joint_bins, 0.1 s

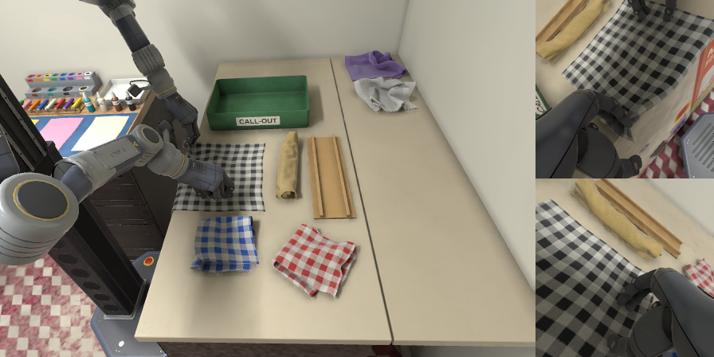R joints 39 53 -128 98 2 -58 97, 396 -46 22, -1 10 -99, 99 13 0, 38, tips 15 20 124, 24 73 126, 7 74 125, -10 40 66, -21 39 59. L joints 91 56 -144 119 19 -49 45, 264 165 43, -26 -3 -96, -91 33 24, 36, tips 15 -21 124, 24 -72 125, 6 -72 126, -10 -40 66, -21 -39 60. Torso joints 808. Base. Camera 602 -631 641, -8 71 -70, 100 4 -7

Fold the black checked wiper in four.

128 128 128 127 128 129 128 102 128 128 128 128 128 128 128 128 128 128 128 128 128 128 128 128 128 128 128 128 128 128 97 128 128 128 128 128 128 128 128 128 128 128 128 128 128 128 128 128 128 128
